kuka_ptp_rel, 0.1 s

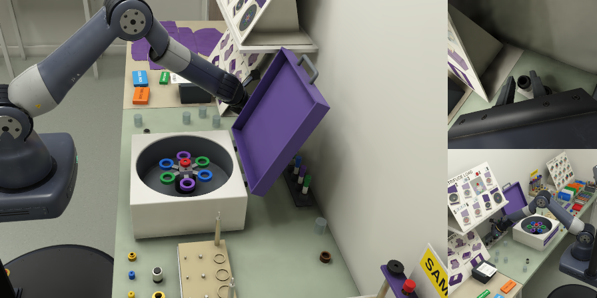R joints -14 60 67 68 23 93, 716 249 80, 54 51 -67, 69 -73 0, 31. Torso joints 494. Base. Camera 400 -862 792, 16 78 -61, 99 -16 6

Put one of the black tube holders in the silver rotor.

PTP_REL {A1 -0.02, A2 0.01, A3 -0.06, A4 -0.19, A5 0.00, A6 0.21}
GRIP(14.1)
